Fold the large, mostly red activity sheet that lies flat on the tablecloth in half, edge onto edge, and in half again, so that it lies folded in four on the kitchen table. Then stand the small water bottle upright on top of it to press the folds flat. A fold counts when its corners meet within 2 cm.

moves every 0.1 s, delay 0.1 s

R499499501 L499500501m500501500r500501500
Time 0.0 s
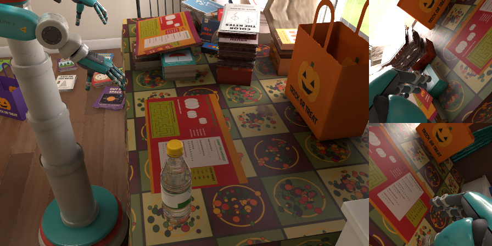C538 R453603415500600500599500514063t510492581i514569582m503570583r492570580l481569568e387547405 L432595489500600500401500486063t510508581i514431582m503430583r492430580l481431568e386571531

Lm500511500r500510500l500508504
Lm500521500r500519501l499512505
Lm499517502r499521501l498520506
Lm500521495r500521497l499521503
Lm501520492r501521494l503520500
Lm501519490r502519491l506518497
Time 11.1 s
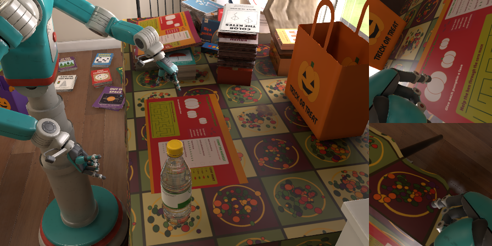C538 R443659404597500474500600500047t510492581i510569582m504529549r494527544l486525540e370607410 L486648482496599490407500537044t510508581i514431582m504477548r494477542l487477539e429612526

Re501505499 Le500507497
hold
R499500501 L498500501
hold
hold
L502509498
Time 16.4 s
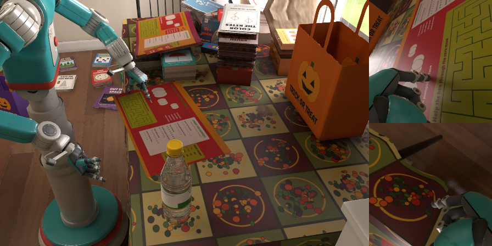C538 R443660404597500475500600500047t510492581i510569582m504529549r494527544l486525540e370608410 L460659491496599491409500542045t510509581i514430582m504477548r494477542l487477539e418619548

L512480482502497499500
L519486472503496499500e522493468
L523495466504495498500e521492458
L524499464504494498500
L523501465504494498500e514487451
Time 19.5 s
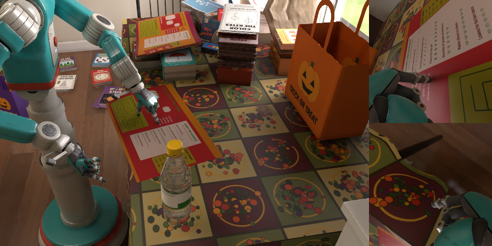C538 R443660404597500475500600500047t510492581i510569582m504529549r494527544l486525540e370608410 L470660459500600500415500553042t513506582i514430582m504477548r494477542l487477539e429612514

Lt492501498i499501500
Lt490498499
L498502503t490492500i499503501
Lt493484502i499505502
Lt497480502i499506503
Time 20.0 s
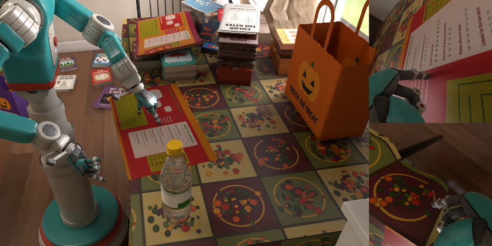C538 R443660404597500475500600500047t510492581i510569582m504529549r494527544l486525540e370608410 L470660459500600500415500553046t502507580i515427580m504477548r494477542l487477539e429612514

Lt501476502i499504502
Lt504475501
Lt507477501
Lt509482501
Lt510488501
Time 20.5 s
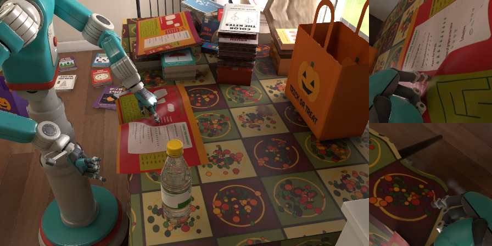C538 R443660404597500475500600500047t510492581i510569582m504529549r494527544l486525540e370608410 L470660459500600500415500553031t498494581i514429581m504477548r494477542l487477539e429612514

Lt511495501
Lt511503501
Lt512509501
Lt514513500
Lt515518498
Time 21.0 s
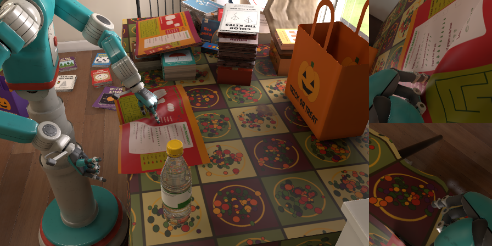C538 R443660404597500475500600500047t510492581i510569582m504529549r494527544l486525540e370608410 L470660459500600501415500553033t501496582i514429582m504477548r494477542l487477539e429612514

Lt514519495
Lt510515493
Li501503501
Lt497497501i501505502
Lt494491505i501506502
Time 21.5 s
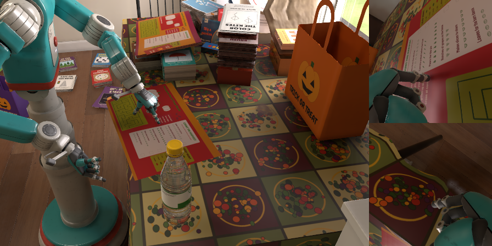C538 R443660404597500475500600500047t510492581i510569582m504529549r494527544l486525540e370608410 L470660459501600500415501553056t517519576i514429582m504477548r494477542l487477539e429612515

Lt494490506i501507503
L500502501500505500500t496493503i501509503
L502502501501510500500
L502502500501513501500i502508502
L501502499500514501500i503506501
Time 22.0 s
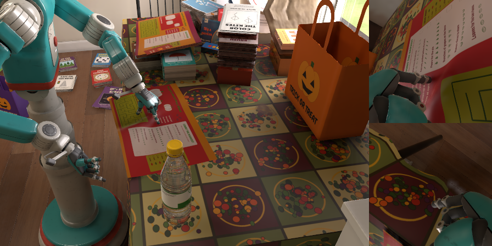C538 R443660404597500475500600500047t510492581i510569582m504529549r494527544l486525540e370608410 L471660459502600500420501560047t511512580i513433583m504477548r494477542l487477539e430611514

L499503499500515501500i504503501
L496503498501515501500i506499500
L494503498501515501500t499495502i508497499
L493503497501515501500t499493502i510495498
L495502499501510500500t499490503i506498499
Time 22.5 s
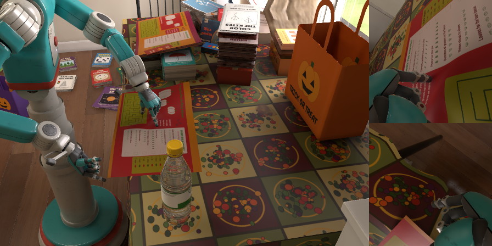C538 R443660404597500475500600500047t510492581i510569582m504529549r494527544l486525540e370608410 L471660457501600500441501580048t510511580i519429581m504477548r494477542l487477539e430610513

Lt499487503i499502501
Lt500487503i493506502
Li494502501
hold
Li496502501
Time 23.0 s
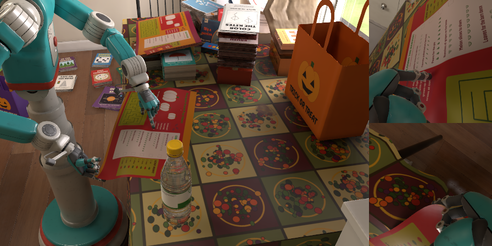C538 R443660404597500475500600500047t510492581i510569582m504529549r494527544l486525540e370608410 L470660457501600500443500582045t508508581i515429582m504477548r494477542l487477539e430609512

Li495504501
Li495506502
Li497507502
Li501507502
hold
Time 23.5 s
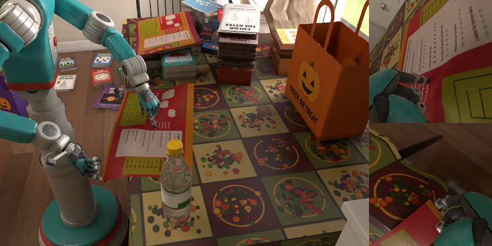C538 R443660404597500475500600500047t510492581i510569582m504529549r494527544l486525540e370608410 L470660457501600500443500582043t508508581i510431582m504477548r494477542l487477539e430609512

hold
hold
hold
hold
hold
L497502502499498500500
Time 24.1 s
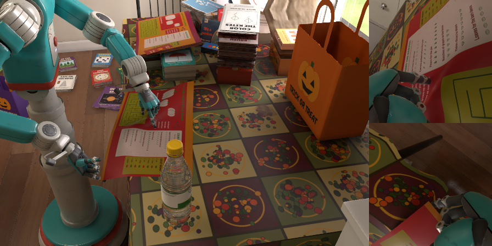C538 R443660404597500475500600500047t510492581i510569582m504529549r494527544l486525540e370608410 L470660457501600500443500582043t509507581i511432582m504477548r494477542l487477539e430609512

L497502502499494500500
L497502502500492500500
L498501502500493500500
L498501502500496500500
hold
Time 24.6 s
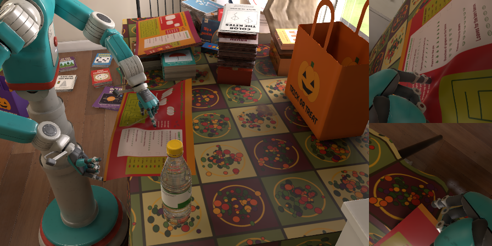C538 R443660404597500475500600500047t510492581i510569582m504529549r494527544l486525540e370608410 L470660457501600500435500576039t506504582i513433583m504477548r494477542l487477539e430610513

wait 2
Li502497500
Li503497499
L498498502i504498500
L498493502i501499500
L498485503i499500500
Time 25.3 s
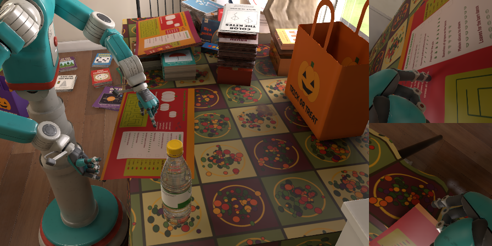C538 R443660404597500475500600500047t510492581i510569582m504529549r494527544l486525540e370608410 L470659457501600500435500576036t508500583i516430582m504477548r494477542l487477539e430610514

L497478507
L495477517i499501500
L495480524
L496489518
L497496507
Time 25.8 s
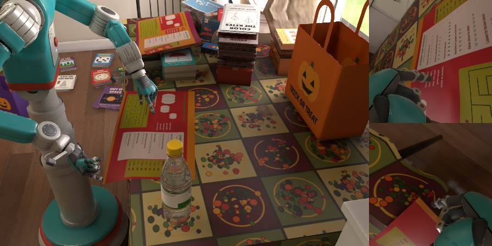C538 R443660404597500475500600500047t510492581i510569582m504529549r494527544l486525540e369608410 L469650464501600500435500576033t509497583i514431582m504477548r494477542l487477539e433608526

hold
hold
hold
hold
L499500501
L500500501
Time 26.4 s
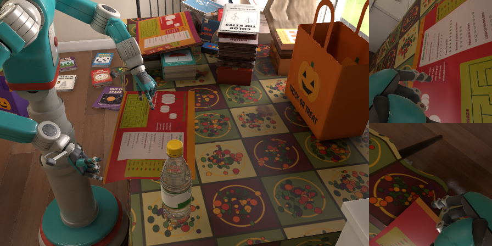C538 R443660404597500475500600500047t510492581i510569582m504529549r494527544l486525540e369608410 L469649464501600500435500576033t509497583i514431582m504477548r494477542l487477539e433608526

hold
hold
hold
L503500518501494502500
L508501535503488505500
L510502541504487506500
